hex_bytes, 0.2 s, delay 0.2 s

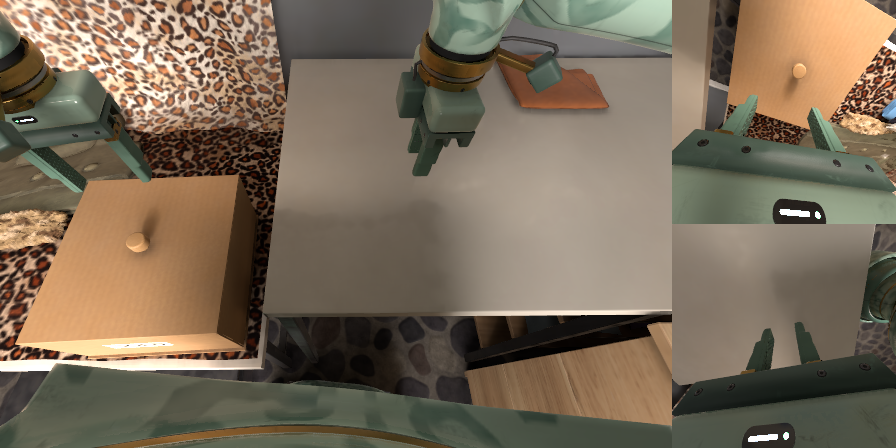R 112 303 280, -1 100 1, 3 1 -100, 31. L -284 293 239, 1 100 0, -98 1 -19, 71. Base. Head 5 60. Camera 559, 0 87 50, 100 0 0

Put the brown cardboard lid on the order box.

800800800800800800B8F72D74A77E80080776E490800800800800800
